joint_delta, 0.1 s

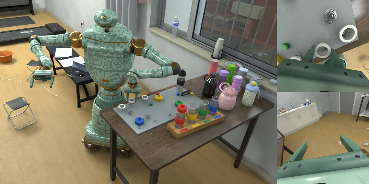R joints 71 83 -76 129 12 -36 -88, 558 -310 975, 92 25 -30, 26 -97 -1, 110. L joints 75 66 -86 140 98 -103 111, 335 246 810, 1 0 -100, 7 -100 0, 49. Torso joints 246. Base. Camera 1816 488 1840, -84 -11 -54, -17 98 6

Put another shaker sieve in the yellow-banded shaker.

L546510514521573467519490 B500500500
